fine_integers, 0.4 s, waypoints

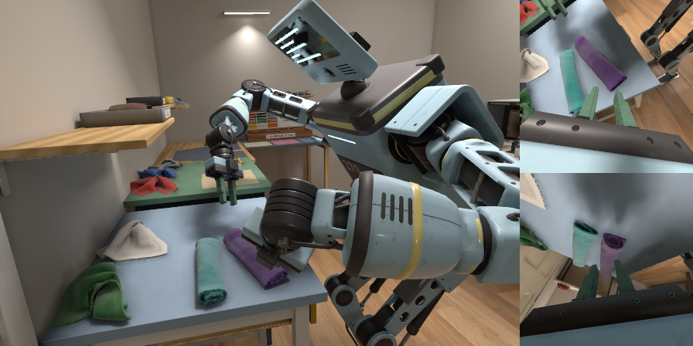R 513 -20 874, 0 63 -78, -77 -50 -40, 29. L 465 300 867, -1 -72 -69, -75 47 -47, 29. Base. Camera 571 801 1162, -18 -95 -25, -98 20 -5
51325,-1983,87413,-22664,10583,3697,2943,46471,29975,86741,10735,-23911,10072,2885,0,0,0

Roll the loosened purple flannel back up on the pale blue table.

50520,-1120,87235,-24940,5474,2015,3195,45920,28704,86610,6717,-26973,9625,3185,0,-8,0
